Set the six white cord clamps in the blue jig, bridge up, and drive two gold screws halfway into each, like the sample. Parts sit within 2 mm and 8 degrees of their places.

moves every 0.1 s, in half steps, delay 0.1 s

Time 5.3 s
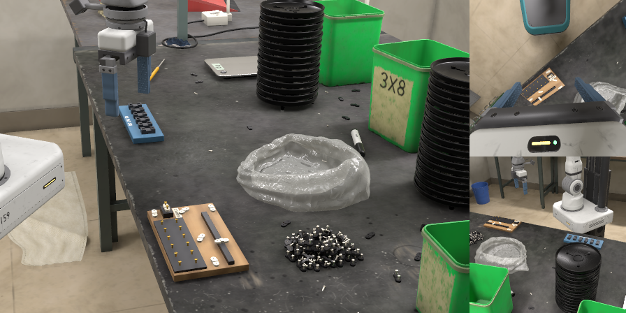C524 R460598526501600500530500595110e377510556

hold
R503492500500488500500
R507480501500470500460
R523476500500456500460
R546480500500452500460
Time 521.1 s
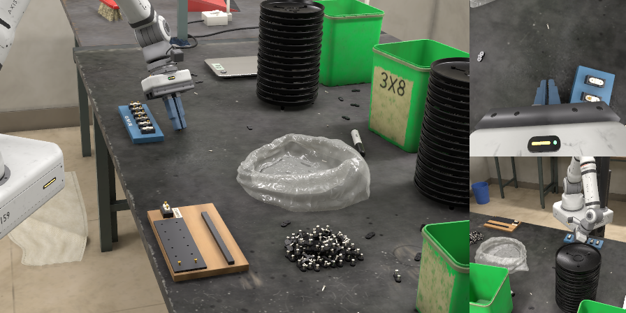C524 R474650627531587461422500438004e414531603

hold
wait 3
R500498500
R500494500
R500490500500500500509
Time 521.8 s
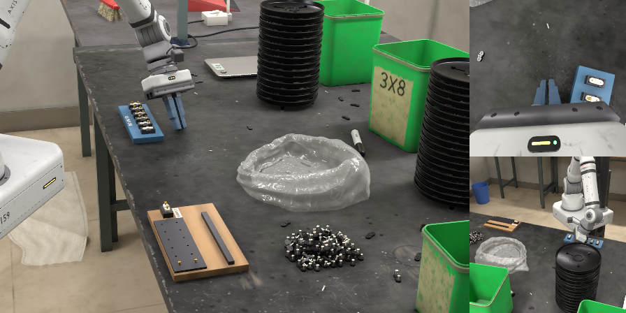C524 R474650627531587461422500438004e414531603

R500488500502500501500
R498490503513500510500
R495492506525500520500
R495492506532500525500
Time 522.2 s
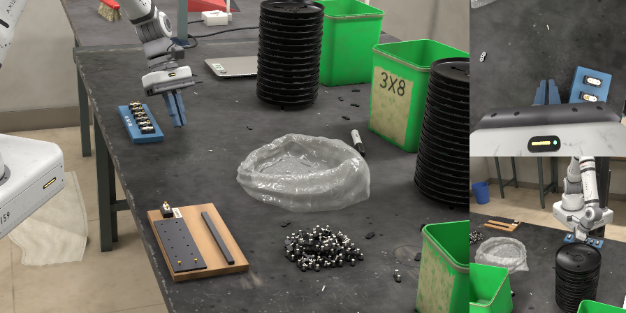C524 R473648628527590466422500438004e414529599

R494494508533500526500
R493494509535500527500
R494494508533500526500
R495496506525500520500
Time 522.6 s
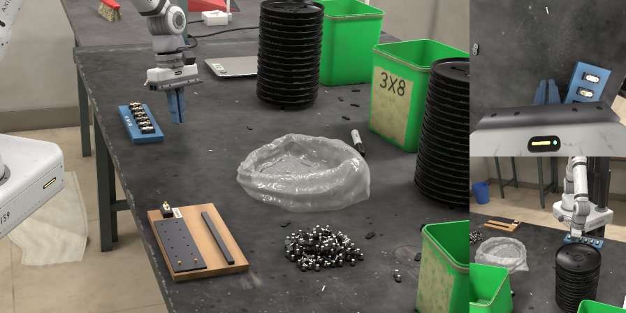C524 R472647630509599490422500438004e415526591

R496498505517500513500
R498500503
hold
hold
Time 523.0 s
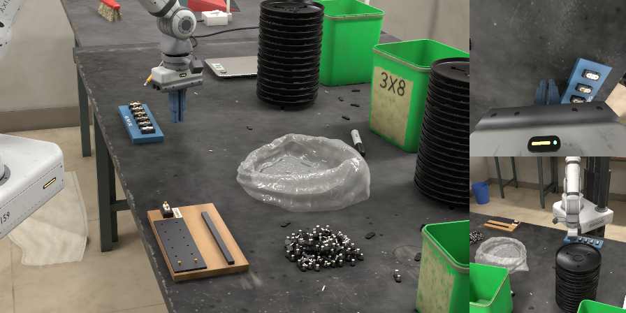C524 R472646630500600500422500438004e416526589

R501488496500518500500
R503474487500536500500
R507462468500542500500
R512460446499542502500
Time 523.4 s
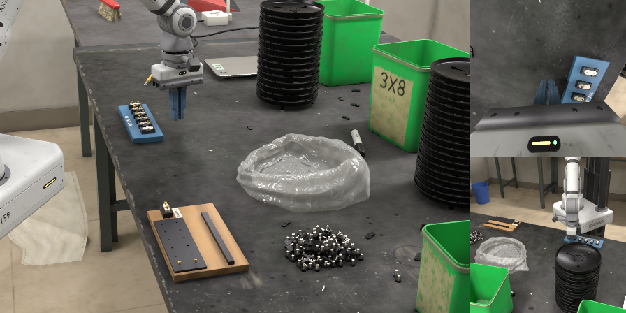C524 R472643629501600500412501452004e414523586

R518462421499542502500
R522466400500542500500
R525472386500542500500
R527476377498542499500
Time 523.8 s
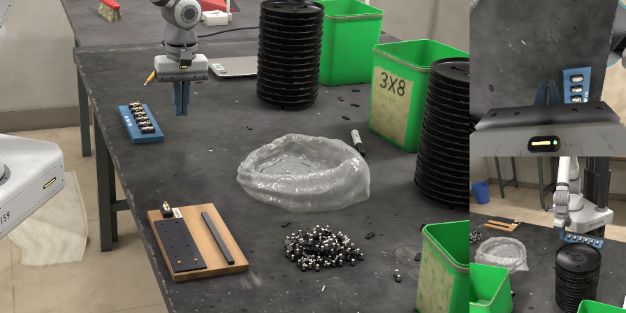C524 R476635611500600501402500481004e411519575

R529482371497540500500
R529486368497540500500
R531492369497542500500
R531494372498542499500
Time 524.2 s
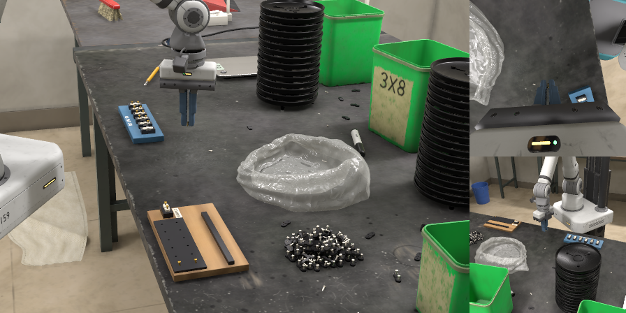C524 R482632583500600500401500511004e410517565

R531496369500542500500
R531498369500542500500
R531504369497542500500
R531508369497542500500
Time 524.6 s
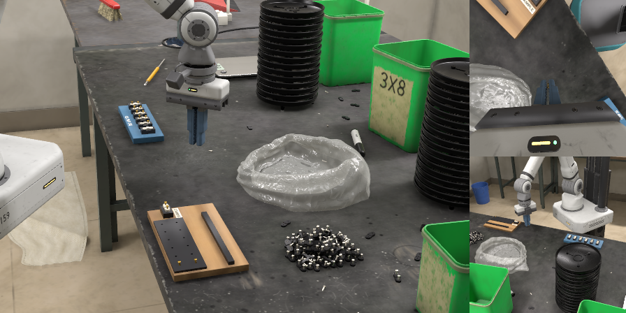C524 R488631556500600501409499541004e414519555

R531510372497542500500
R530512376498542499500
R527516390498540499500
R524520400498540499500
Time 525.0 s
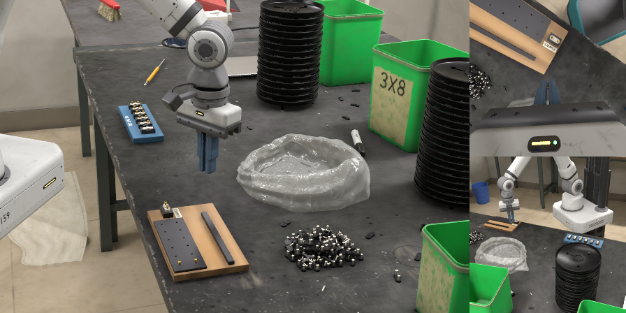C524 R494633529500600501426500567004e421523545

R521522415497542500500
R517524429499542502500
R513524447500542500500
R509526462498540499500
